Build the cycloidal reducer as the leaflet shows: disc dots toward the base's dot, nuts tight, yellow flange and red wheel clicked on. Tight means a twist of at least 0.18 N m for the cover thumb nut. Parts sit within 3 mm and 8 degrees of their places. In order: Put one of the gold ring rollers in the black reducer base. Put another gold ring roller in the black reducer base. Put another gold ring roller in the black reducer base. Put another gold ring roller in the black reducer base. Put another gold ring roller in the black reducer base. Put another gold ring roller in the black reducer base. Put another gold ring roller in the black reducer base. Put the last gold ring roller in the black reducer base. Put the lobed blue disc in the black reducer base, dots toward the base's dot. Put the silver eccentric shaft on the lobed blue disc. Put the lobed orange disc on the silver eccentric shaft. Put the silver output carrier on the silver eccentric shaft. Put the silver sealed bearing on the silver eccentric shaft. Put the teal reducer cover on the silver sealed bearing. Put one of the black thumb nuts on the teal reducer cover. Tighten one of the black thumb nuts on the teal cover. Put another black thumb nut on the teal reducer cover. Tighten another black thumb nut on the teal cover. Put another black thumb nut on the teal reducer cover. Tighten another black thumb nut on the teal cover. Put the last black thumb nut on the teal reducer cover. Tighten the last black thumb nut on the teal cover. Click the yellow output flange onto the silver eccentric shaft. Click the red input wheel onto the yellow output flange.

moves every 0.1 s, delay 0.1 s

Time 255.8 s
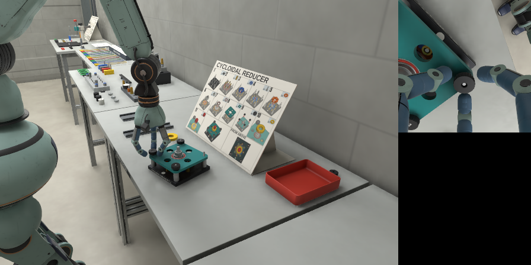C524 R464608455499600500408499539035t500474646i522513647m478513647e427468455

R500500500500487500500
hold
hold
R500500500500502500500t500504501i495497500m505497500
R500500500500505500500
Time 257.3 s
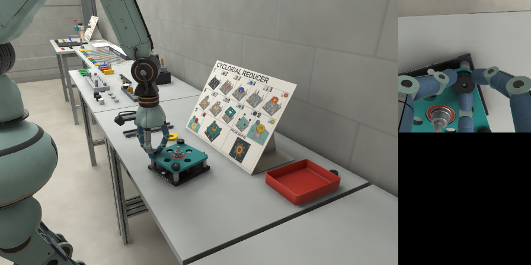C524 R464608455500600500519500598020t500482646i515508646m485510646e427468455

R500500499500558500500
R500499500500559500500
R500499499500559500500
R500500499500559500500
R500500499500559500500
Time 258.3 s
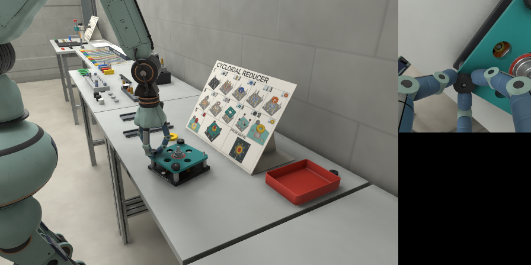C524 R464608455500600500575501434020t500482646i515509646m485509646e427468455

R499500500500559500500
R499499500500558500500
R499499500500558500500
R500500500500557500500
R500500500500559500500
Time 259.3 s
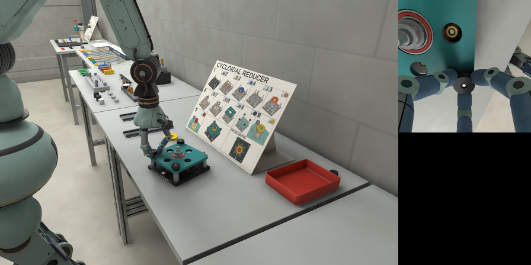C524 R464608455500600501401500483020t500482646i515509646m484509646e427468454

Rt500512495i484492492m517490490
R500500500t500513494i483491490m519489488
Rt500508497i489494495m512493494
R500500500500498500500t500503499i496498498m504497498
R500500500500495500500t500499500i501500500m499500500
R500500500500488500500t500497500i503501500m497502500
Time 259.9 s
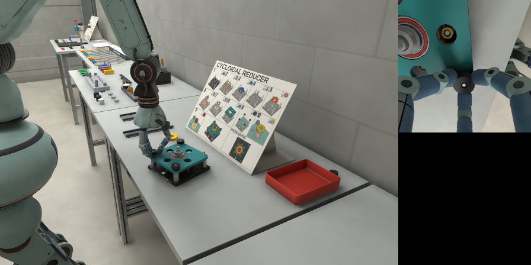C524 R464608455500600501401500487021t500481646i515509646m484509646e427468454

R500500501500479500500t500496500i504502500m497502500
R500500500500463500500
R500500500500449500500
R500500500500444500500t500499500i502501500m498502500
R500500500500441500500t500499500i502501500m498502500
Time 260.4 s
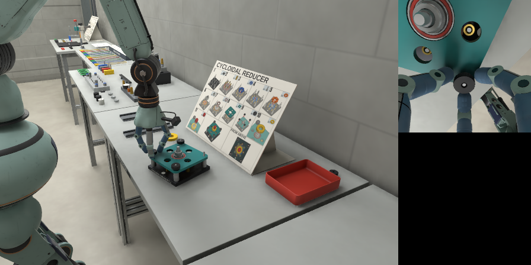C524 R464608455500600501423500437030t500477646i519511646m480511647e427468454

R500500500500441500500t500498500
R500500500500441500500i502501500
R500500500500442500500m499500500
R500500500500442500500
R500500500500442500500
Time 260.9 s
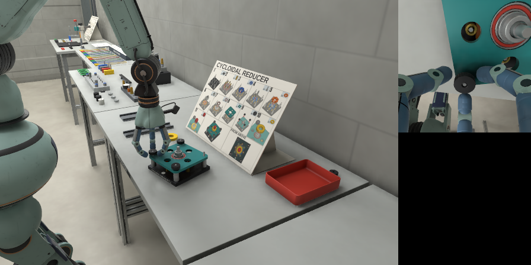C524 R464608455500600500523500403034t500475646i522513646m479513647e427468455

R500500500500442500500
R500500500500442500500
R500500500500441501500
R500500500500442501500
R500500500501442500500
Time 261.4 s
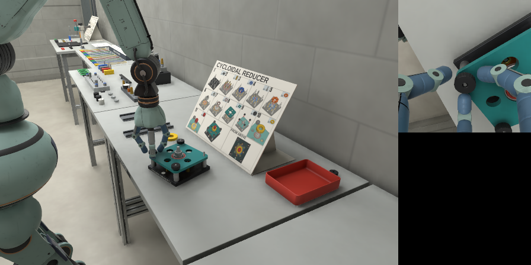C524 R464608455500600500597500477035t500475646i522513646m478513647e427468455

R500500500501441500500
R500500500500442500500
R500500500500441500500
R500500500500441500500
R500500500500442500500
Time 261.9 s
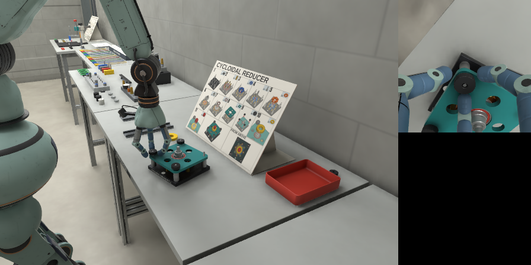C524 R464608455499600501564500577035t500475646i522513646m478513647e427468454

R500500500500442500500
R500500500500442500500
R500500500500442500500
R500500500500442500500
R500500500500442500500
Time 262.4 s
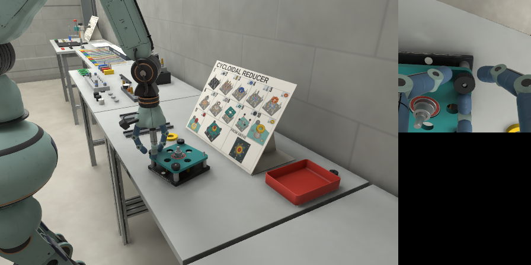C524 R464608455499600500460499592035t500475646i522513646m478513647e427468455

R500500500500441500500
R500500500500446500500
R500500500500465500500
hold
hold
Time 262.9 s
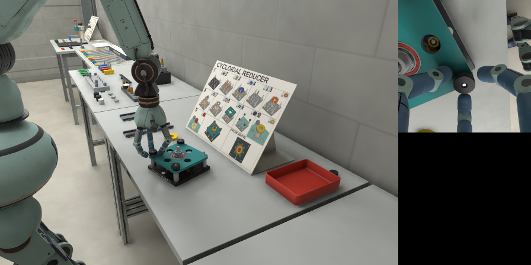C524 R464608455499600500402499521035t500475646i522513646m478513647e427468455

hold
R500500500500502500500t500504500i497498500m504498500
R500499500500504500500
R500499500500511500500t500504500m504498500
R500500500500521500500t500504500i497498500m504497500
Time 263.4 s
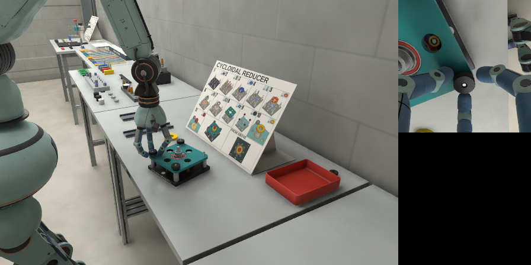C524 R464608455499600500402499522030t500477646i520512646m480511647e427468455

R500500500500538500500t500504500i497498500
R500500500500552500500i497498500
R500500500500557500500t500502499i498499499m504498498
R500500500500558500500t500508496i490495495m512493494
R500500500500558500500t500514493i483491491m518489489
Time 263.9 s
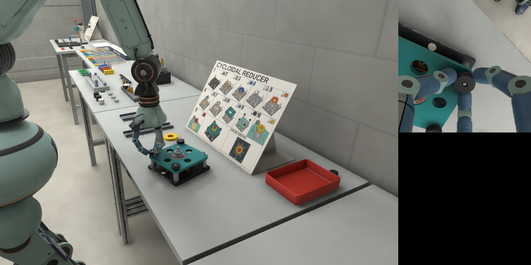C524 R464608455499600500444499583023t500481647i517509646m483510647e427468455

R500500500500558500500t500515492i482491489m519488488
R500500500500558500500i483491490
R500500500500558500500t500514493
R500499500500558500500
R500499500500559500500
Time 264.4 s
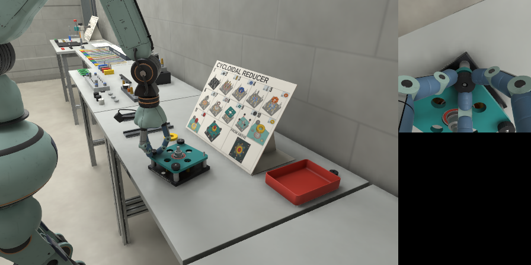C524 R464608455500600501548500588020t500482645i516508645m485509646e427468455

R500499500500558500500
R500499500500558500500
R500499500500559500500
R500499500500559500500
R500499500500558500500
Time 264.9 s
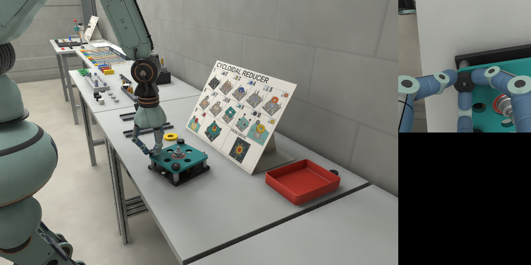C524 R464608455500600500600500495020t500482645i516508645m485509646e427468455

R500499500500559500500
R500499500500559500500
R500499500500558500500i483492491m517488489
R500499500500559500500
R500499500500558500500
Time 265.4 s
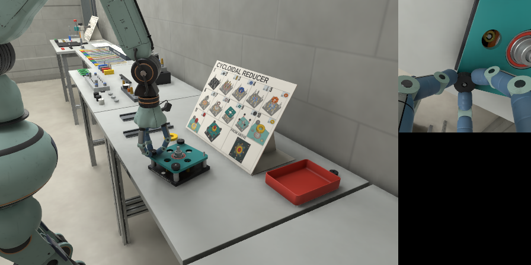C524 R464608455499600500541501409020t500482645i516508645m485509646e427468455

R500499500500558500500
R500499500500559500500
R500499500499558500500
R500499500499559500500
R500499500500558500500
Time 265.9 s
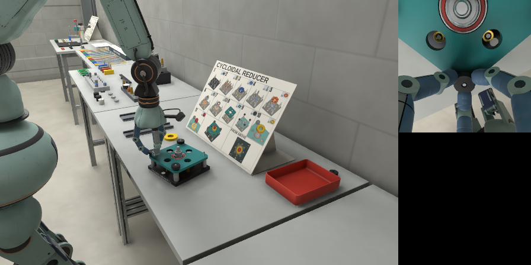C524 R464608455499600500437500423020t500482645i516509645m485509646e427468455

R500499500500555500500
R500499500500534500500
hold
Rt500512495i486493493m515490491
Rt500509496i489495495m512491493
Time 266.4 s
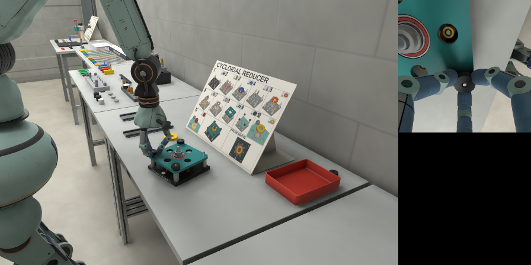C524 R464608455499600501401499486020t500482645i516509645m485509646e427468454

hold
hold
Ri489494494
R500498499
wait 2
R500498500500499500500t500508497i491495496m511493495
R500498500500496500500t500503499i497498499m504498498
R500498500500488500500t500499500i501501500m499501500
R500498500500479500500t500497500i503501500m497502500
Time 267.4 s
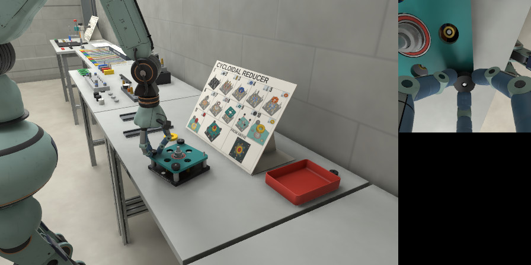C524 R464608455499600501401499483021t500481646i516509646m484509647e427468454

R500498500500463500500t500496500i504502500m497502500
R500499500500449499500
R500500500500444499500m497502500
R500500500500441500500t500498500
R500500500500442500500t500498500i501501500
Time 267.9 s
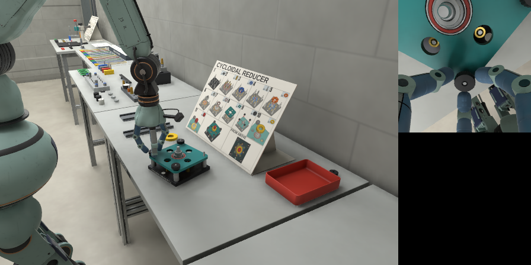C524 R464608455500600500440500420030t500477646i520512646m480511647e426467454

R500501500500443500500i502501500m499501500
R500500500500442500500m499501500
R500500500500441500500i501500501
R500500500500441500500
R499500500500441500500
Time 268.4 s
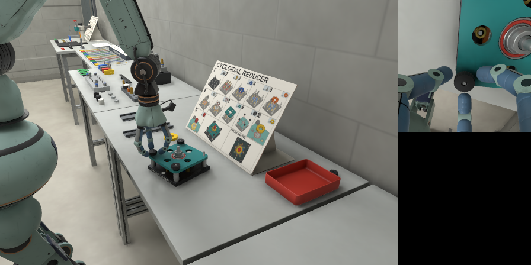C524 R464608455500600500544500410034t500475646i522513646m478512647e426467455

R500500500500442500500
R500500499500443500500
R500500499500443500500
R500500500500441500500
R500500501500442500500
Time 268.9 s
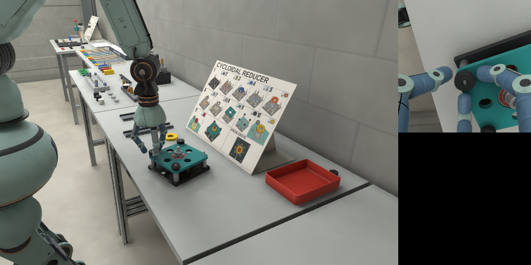C524 R464608455500600501600500499035t500475646i522512647m478513647e426467454

R500500500500442500500
R500500500500442500500
R500500500500442500500
R500500500499442500500
R500500500499442500500
